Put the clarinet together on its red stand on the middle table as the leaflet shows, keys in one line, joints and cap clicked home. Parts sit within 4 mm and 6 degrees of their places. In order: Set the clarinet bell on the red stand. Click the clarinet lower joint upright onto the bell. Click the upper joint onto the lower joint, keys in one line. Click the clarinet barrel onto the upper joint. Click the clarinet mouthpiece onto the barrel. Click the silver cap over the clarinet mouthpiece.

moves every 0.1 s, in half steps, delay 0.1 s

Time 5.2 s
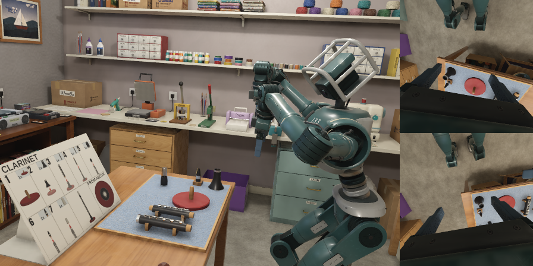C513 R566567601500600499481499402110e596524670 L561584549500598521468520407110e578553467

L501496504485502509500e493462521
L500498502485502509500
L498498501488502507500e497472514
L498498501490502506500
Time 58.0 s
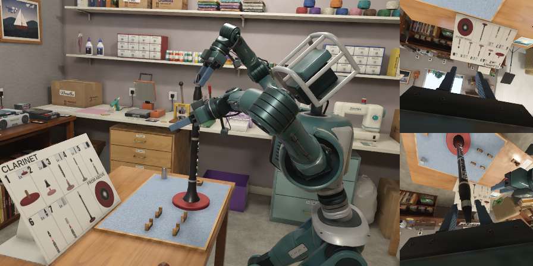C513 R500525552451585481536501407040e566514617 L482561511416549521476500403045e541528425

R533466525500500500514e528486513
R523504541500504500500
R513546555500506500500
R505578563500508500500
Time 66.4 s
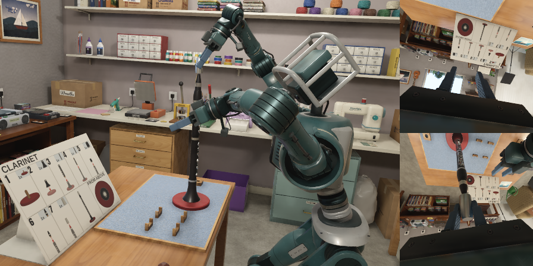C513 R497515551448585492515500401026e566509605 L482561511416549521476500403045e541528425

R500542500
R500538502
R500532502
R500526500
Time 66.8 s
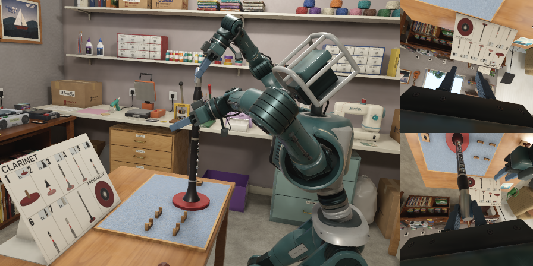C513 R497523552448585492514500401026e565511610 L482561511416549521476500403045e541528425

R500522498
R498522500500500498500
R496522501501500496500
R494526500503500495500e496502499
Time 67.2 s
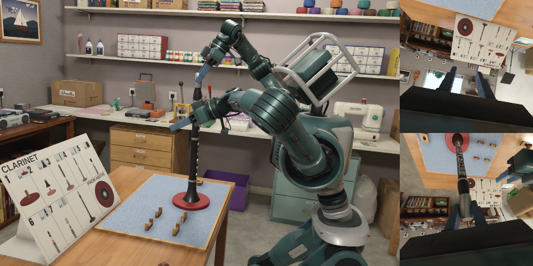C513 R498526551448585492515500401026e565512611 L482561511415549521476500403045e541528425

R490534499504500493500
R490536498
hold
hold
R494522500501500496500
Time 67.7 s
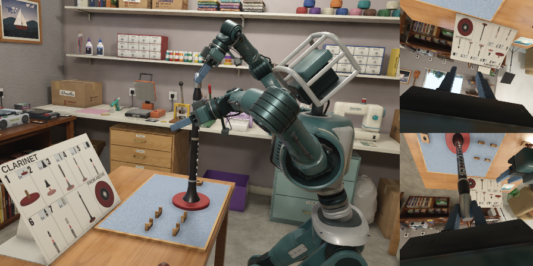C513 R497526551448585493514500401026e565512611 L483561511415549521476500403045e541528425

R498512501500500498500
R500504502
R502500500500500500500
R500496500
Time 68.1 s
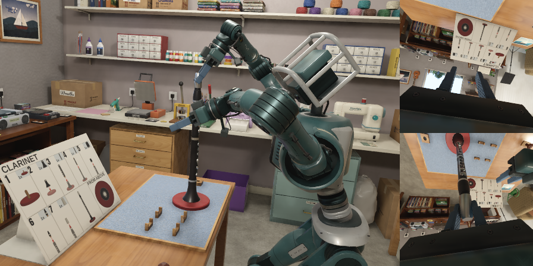C513 R497526551448585493514500401026e565512611 L482561511416549521476500403045e541528425

R500492500
hold
hold
hold
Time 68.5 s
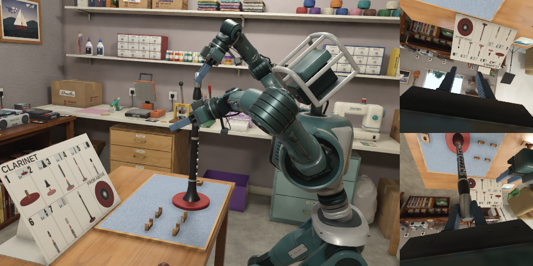C513 R497525551448585493514500401026e565512611 L482561511416549521476500403045e541528425

hold
R502500500
R502504500500500500518
hold
hold
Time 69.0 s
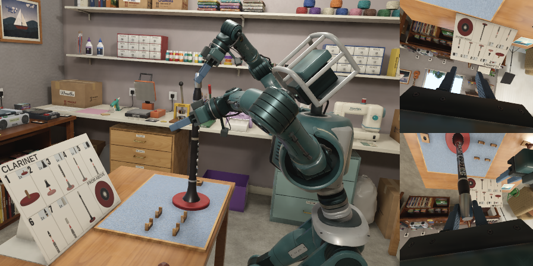C513 R498526552448585493514500401037e565512611 L482561511415549521476500403045e541528425

hold
R502500499
R510484501
R522468503
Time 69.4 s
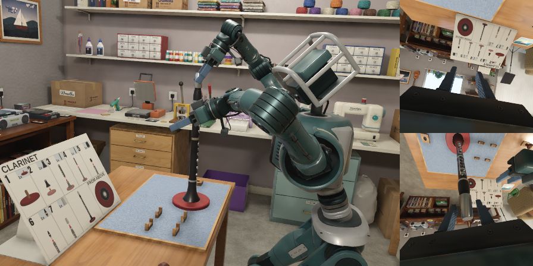C513 R499524552448585493514500401044e566511611 L482561511416549521476500403045e541528425

R536454511
R547452524500500500526
R557470543
R561492559
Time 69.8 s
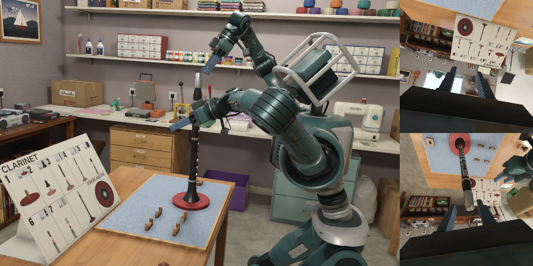C513 R509516558448585493514500401061e571509614 L482561510416549521476500403045e541528425

R561508569e547512574
R557514566e548516570
R545516551
R530514535
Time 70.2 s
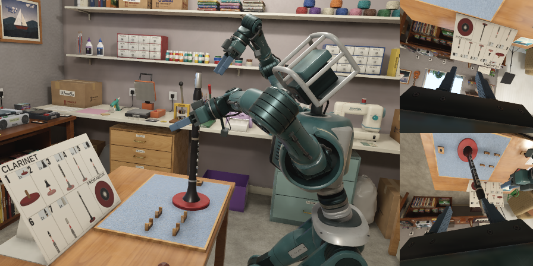C513 R519518570448585493514500401070e580512628 L482561511416549521476500403045e541528425

R514508516
R505502505
hold
hold
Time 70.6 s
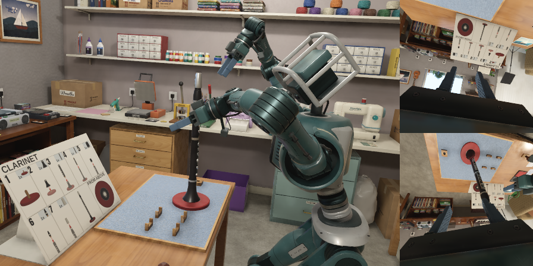C513 R521519572448585493514500401070e582513631 L482561511416549521476500403045e541528425

hold
hold
hold
hold
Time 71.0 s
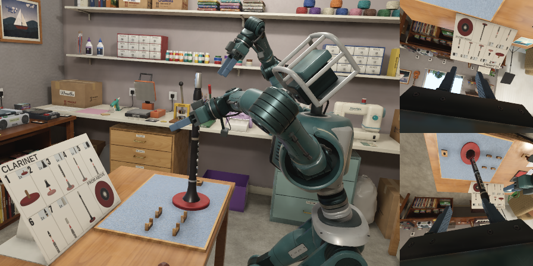C513 R521519572448585493514500401070e582513631 L482561511416549521476500403045e541528425

hold
hold
hold
hold
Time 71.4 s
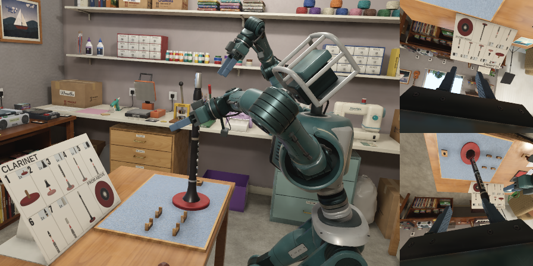C513 R521519572448585493514500401070e582513631 L482561511416549521476500403045e541528425

done
